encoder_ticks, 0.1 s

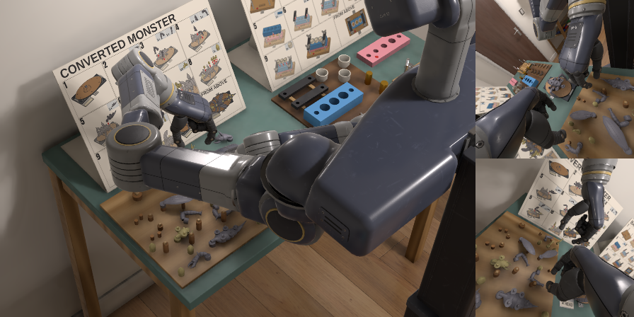R joints -12 35 -61 92 -6 -105 80, 405 77 96, -1 0 -100, 98 -21 -1, 6, tips 15 31 124, 15 62 126, 6 44 74, -10 41 66, -21 39 60. L joints 17 80 -97 47 125 -80 -97, 532 59 126, 0 0 -100, 50 87 0, 27, tips 15 -17 125, 15 -76 125, 7 -43 74, -10 -40 66, -22 -39 60. Torso joints 648. Base. Camera -402 787 1345, 50 -46 -73, -66 -75 1
1908,2449,1354,3090,1978,857,2961,6,15,31,124,15,62,126,6,44,74,-10,41,66,-21,39,60,2242,2956,940,2580,3471,1139,946,27,15,-17,125,15,-76,125,7,-43,74,-10,-40,66,-22,-39,60,648,0,0,2048

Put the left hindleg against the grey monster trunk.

1911,2442,1347,3087,1966,867,2966,7,15,31,125,15,62,125,7,44,74,-10,41,66,-21,39,60,2242,2956,940,2580,3471,1139,946,27,15,-17,125,15,-76,125,7,-43,73,-10,-40,66,-21,-39,59,648,0,0,2048
